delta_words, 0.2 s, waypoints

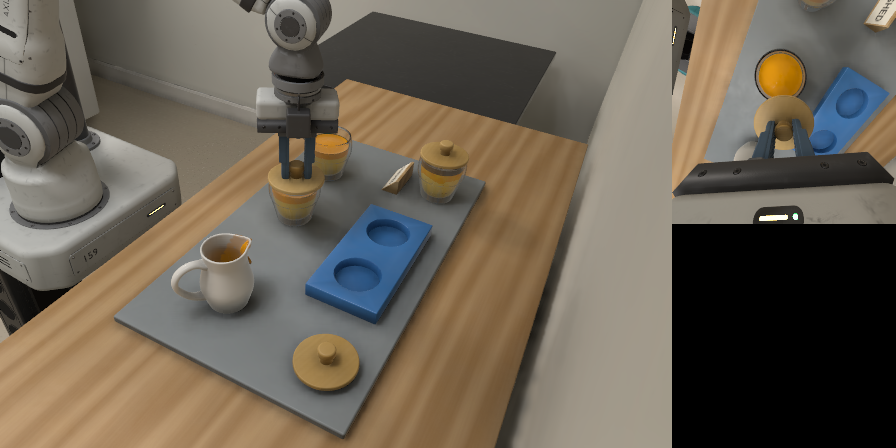R -33 444 683, 0 100 0, 100 0 9, 22. Camera 1394, 4 62 78, 100 -6 0

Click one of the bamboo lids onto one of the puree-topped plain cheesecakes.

R left 1 away 4 tipaway 0 close 22
